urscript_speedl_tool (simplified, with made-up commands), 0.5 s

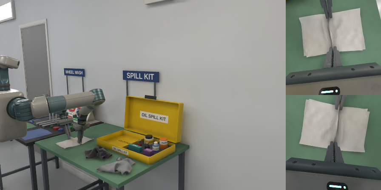R -524 674 1839, -19 97 17, 67 0 74, 3. L -634 675 1939, 31 91 -29, -67 0 -74, 4. Base. Camera 697, 0 16 99, 100 1 0

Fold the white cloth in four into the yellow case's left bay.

right: speedl(in_tool([0.028, -0.001, -0.107, 0.00, 0.00, -0.02]), a=5)
right: rq_move(253)
left: speedl(in_tool([0.046, 0.001, -0.099, 0.00, 0.00, 0.00]), a=5)
left: rq_move(248)
set_base([0.000, 0.000, 0.000])
